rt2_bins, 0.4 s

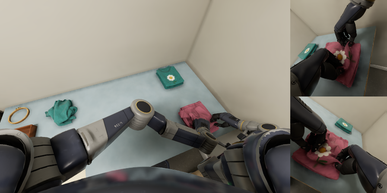R 312 -442 64, 3 19 -98, 92 39 10, 3, tips 17 45 122, 22 64 125, 4 63 123, -12 62 121, -27 64 109. L 275 -341 64, 4 -13 -99, -90 42 -9, 1, tips 14 -38 124, 20 -53 126, 4 -56 124, -12 -48 120, -28 -51 109. Base. Head 0 58. Camera 99 -2 730, 53 0 -85, 0 -100 0

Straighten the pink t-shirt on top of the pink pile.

0 133 129 151 128 128 128 255 128 128 128 128 128 128 128 127 127 128 127 128 128 127 128 133 130 151 128 128 128 255 128 127 128 128 129 127 128 128 128 128 128 128 128 129 128 128 128 128 128 128
